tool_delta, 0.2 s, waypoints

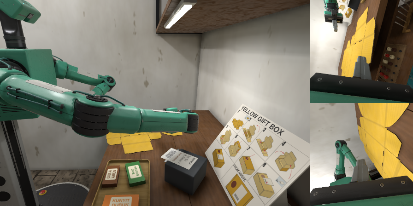R 21 338 782, -56 27 78, 8 96 -27, 0. L -302 412 872, 92 30 -26, -33 94 -9, 0. Base. Camera 1277, 0 31 95, 100 0 0

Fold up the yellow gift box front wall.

R500500500500500500540 L499504503503500502524 B500500500
